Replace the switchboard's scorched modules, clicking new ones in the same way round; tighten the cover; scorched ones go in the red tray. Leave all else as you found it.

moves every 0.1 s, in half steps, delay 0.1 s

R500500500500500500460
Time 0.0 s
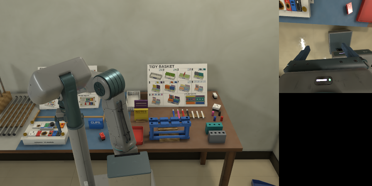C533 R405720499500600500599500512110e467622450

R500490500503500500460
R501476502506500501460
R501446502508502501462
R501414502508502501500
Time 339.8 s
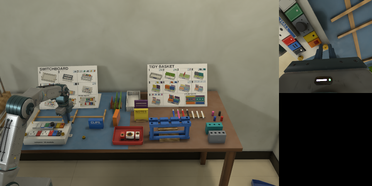C533 R379754560500600499560500580019e359666480

R499500498502630499500
R497500500502630499500
R497500500502630499500
R497500500502630499500e466502509
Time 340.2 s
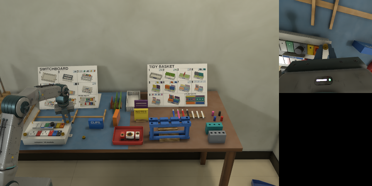C533 R379754560500600500600500503019e353666481

R497500500502630499500
R497500500502628499500
R497500500500628500500
R497500500500630500500
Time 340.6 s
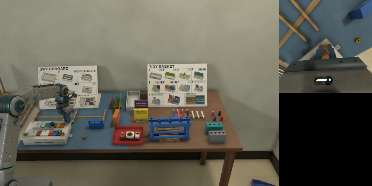C533 R379754560500600500565500424019e348667483

R497500500500630500500e466508512
R497500500502630499500
R497500500502630499500
R497500500503630500500
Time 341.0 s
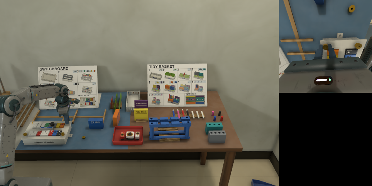C533 R379754560501600499481499402019e341668485

R497500500503630500500
R496500501503630500500e464514513
R497500500500630500500
R499500498500624500500
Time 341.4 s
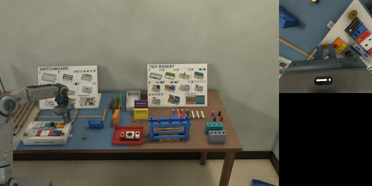C533 R379754561501600500412501453018e335671488

R497500497500582500500
R496500495
hold
R496500495498504501500
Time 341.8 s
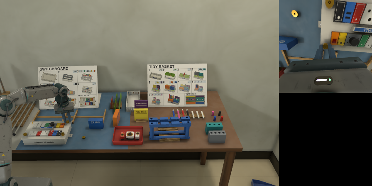C533 R379754561501600500401501486018e332672489

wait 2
R496498495498454501514
R496498495498404501500
R497498497498372501500e530486489
R502500499498370501500
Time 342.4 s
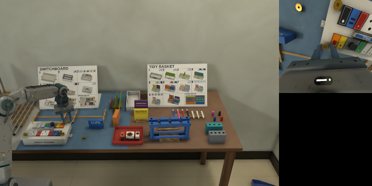C533 R378754560501600500415501448032e336670487

R502502499497370500500
R502502499498370501500
R502502499500370500500
R502500499500386500468
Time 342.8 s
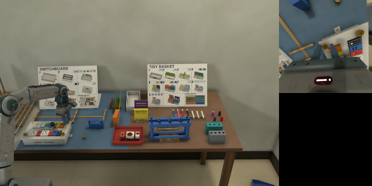C533 R378755560500600500488500401032e343668485

R499498498500460500500
R498498501500542500500e485506507
R498498501500592500500
R500498500500604500500
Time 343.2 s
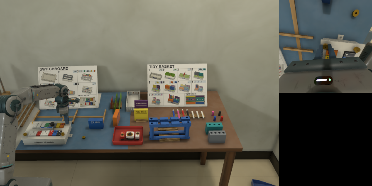C533 R379755560500600500502500400018e342668485

R500498500500606500500
R500500500502606499500
R499500498502604499500e470510511
R500500497500596500500
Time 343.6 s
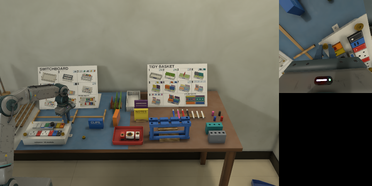C533 R379755560501600500436500423018e337670487

R500500497500566500500
hold
R497500497500508500500
hold
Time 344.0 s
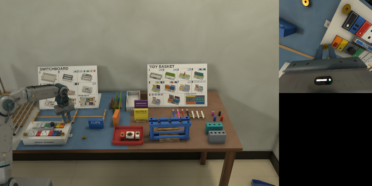C533 R379755560501600500413501451019e335671488

hold
R497500497498500501513
hold
hold
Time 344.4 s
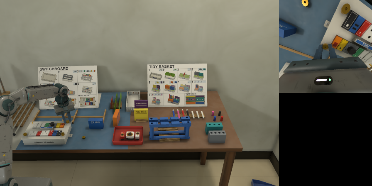C533 R379755560500600500413500451032e335671488

hold
R500492500
R500478500
R514464489500484500503
R539458469500454500500
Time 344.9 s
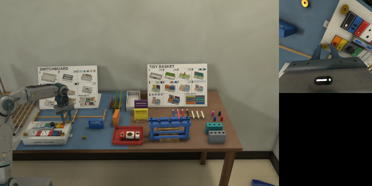C533 R379752560500600499413500451032e336670486

R565466447500420500500
R581480435500394500500
R586498431498380501500e555470460
R587510430498376501500e555478466
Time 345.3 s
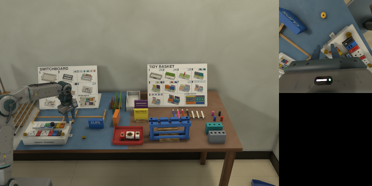C533 R391746550500600500454500411035e346663478

R576532438498374501500e551488474
R561558451500374500500e550498485
R537568470500384500500
R519558485500404500500
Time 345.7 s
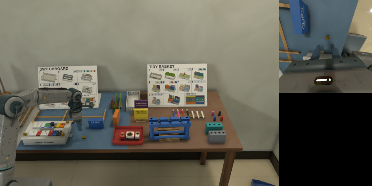C533 R405754538500600500537500407035e356662475

R506534495499434498500
R500514500499468498500
R498502501500490500500
hold
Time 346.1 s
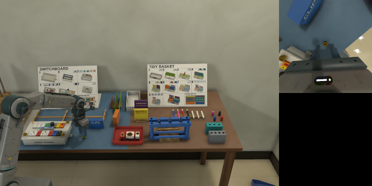C533 R407761537500600500570499428035e358662475

hold
R500512500
R500526500
R502534499
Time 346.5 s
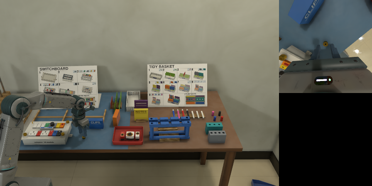C533 R407762537500600500570500429035e359663476

R502532499
R500520500
hold
hold
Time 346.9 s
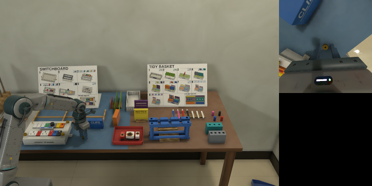C533 R407767537500600500570500428035e360664477

R500500500500500500465
hold
hold
hold
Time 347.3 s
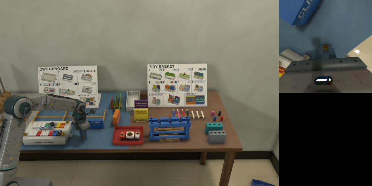C533 R407767537500600500570500428018e360664477

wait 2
R502486499500498500500
R500468500500492500500
R497436500500464500500
R490414500500432500500
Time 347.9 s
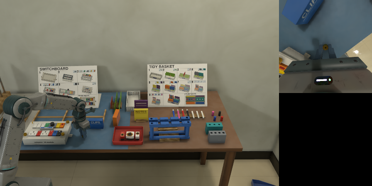C533 R407761537500600500576500435018e359662475

R471404505500402500500
R447414514500386500500e483476463
R419442524500378500500
R399470528497378500500
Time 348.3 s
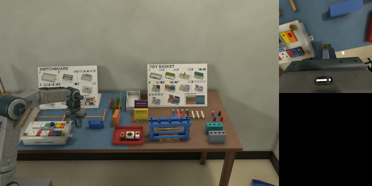C533 R397745540500600500600500504018e357657467

R390490530497378500500
R389498531500378500500
R390502532501376502500
R389502531500376500500
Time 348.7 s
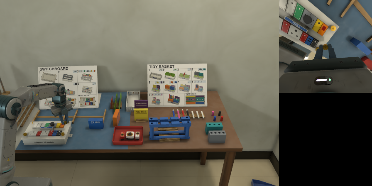C533 R375744546500600500563500578018e353656466

R390500532498378501500e483504514
R389500531498378501500e481506518
R389500531498378501500
R389500531500378500500
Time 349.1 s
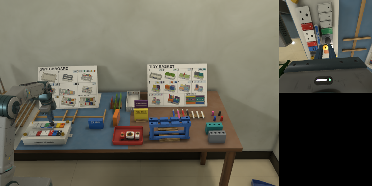C533 R353744553500600499483501599018e350658469

R390500532500378500500
R391504531500378500500
R397510529498380501500
R408518526498388501500e487526538
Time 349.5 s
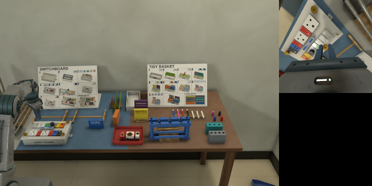C533 R331744559501600500415501553018e349662476

R437526517501420502500
R468528508501454502500
R493520501500482500500
hold
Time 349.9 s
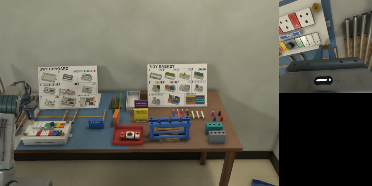C533 R323749561500600500401500515018e348665481

hold
hold
R500498500
R499500498500486500500
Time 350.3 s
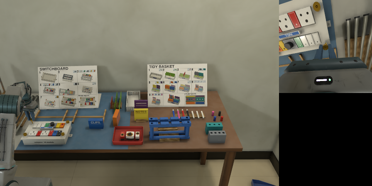C533 R323750561501600500401501515018e347665481

R496502498501462502500
R497506497501456502500
R500506500500472500500
R500508500
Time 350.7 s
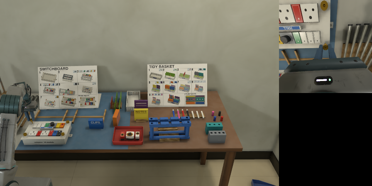C533 R322750561500600500400500493018e349665481

R500508500
R499510498
R500508500
R500510500
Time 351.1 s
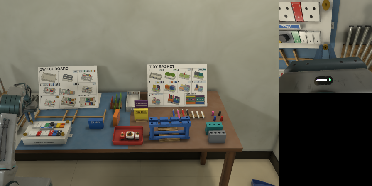C533 R322752561500600500400500492018e349666482

R500508500
R500508500
hold
hold
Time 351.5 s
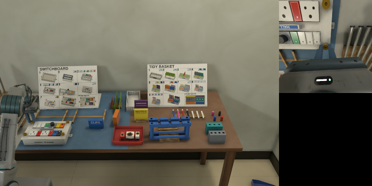C533 R322754561500600500400500492018e349666482

R500500500500550500500
R500500500501600502500
R500500500501628502500
R500500500502628499500e464492493
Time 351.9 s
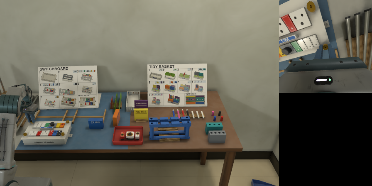C533 R322754561500600500410500545018e346665481

R500500500502628499500
R500500500502630499500
R499500498501630502500
R499498498501630502500
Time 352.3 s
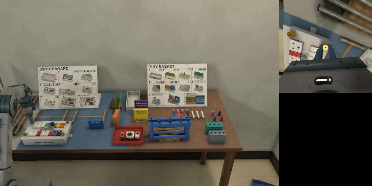C533 R322754561500600500479500598018e340664480

R499498498501628502500e467498494
R499498498500630500500
R497498500500630500500
R497498500500630500500
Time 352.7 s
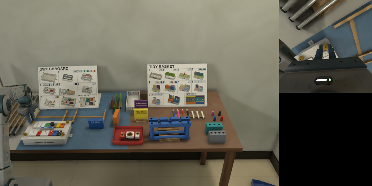C533 R322754561500600500563500578018e334664479

R497498500502628499500
R497498500503628500500e468500495
R497498500503630500500
R499498498501630502500e486500499
